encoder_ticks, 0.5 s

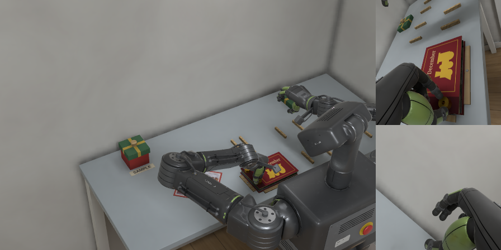R joints 81 69 -87 119 16 -50 71, 570 -287 992, 57 -8 -82, 82 12 55, 40, tips 14 19 125, 24 75 125, 6 75 126, -10 40 66, -21 40 59. L joints 91 21 -110 109 57 -41 45, 414 -63 846, 1 -1 -100, -51 86 -1, 6, tips 14 -32 124, 16 -61 124, 7 -45 69, -10 -41 62, -21 -41 56. Torso joints 380. Base. Camera -649 836 2250, 66 -38 -64, -50 -87 0
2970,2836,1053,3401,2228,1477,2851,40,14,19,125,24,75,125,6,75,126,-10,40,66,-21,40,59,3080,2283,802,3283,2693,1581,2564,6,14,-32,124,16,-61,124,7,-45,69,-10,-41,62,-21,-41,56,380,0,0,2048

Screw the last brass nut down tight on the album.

2969,2835,1053,3400,2228,1478,2851,40,15,19,125,24,74,126,7,74,125,-10,40,65,-21,40,59,3078,2281,801,3280,2691,1582,2563,0,10,-50,120,22,-47,120,6,-45,69,-10,-41,61,-21,-41,56,380,0,0,2048
